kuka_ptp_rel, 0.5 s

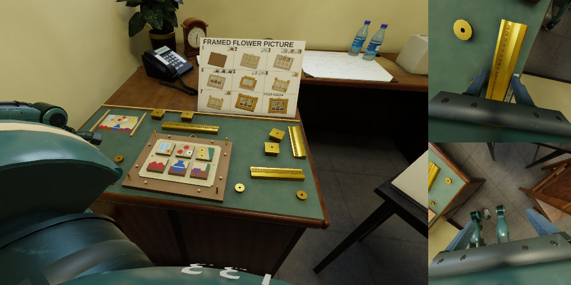R joints 116 50 -93 117 -67 97 -112, 373 -185 1047, 0 0 -100, 0 -100 0, 110. L joints 71 116 -105 102 92 -57 -77, 173 605 778, 0 0 -100, -87 -49 0, 54. Torso joints 340. Base. Head 37 43. Camera 95 50 1273, 58 44 -68, 61 -80 0

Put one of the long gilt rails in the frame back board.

L: PTP_REL {A1 0.01, A2 -0.05, A3 -0.05, A4 -0.06, A5 0.03, A6 0.05, A7 -0.05}
L: GRIP(29.5)
